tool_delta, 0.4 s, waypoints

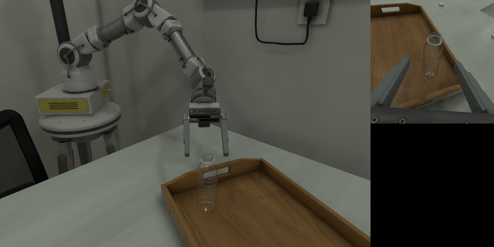R 45 293 513, -1 50 -87, -100 0 1, 80. Camera 425, -1 40 92, 100 2 0

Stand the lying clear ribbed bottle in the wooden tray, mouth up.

R525500444500500500500
